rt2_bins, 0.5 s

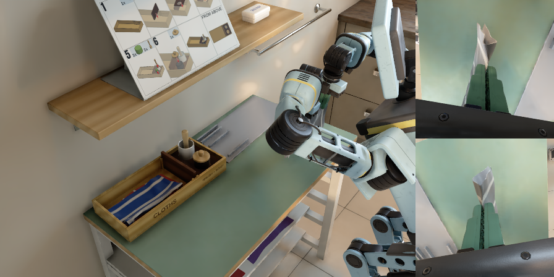R 443 -1 161, 15 1 -99, -99 1 -15, 2. L 447 172 161, 15 0 -99, 99 1 15, 2. Base. Camera -182 1259 1052, 56 -57 -61, -73 -68 -4

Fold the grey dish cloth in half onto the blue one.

0 128 128 128 128 128 128 250 128 128 128 128 128 128 248 129 134 128
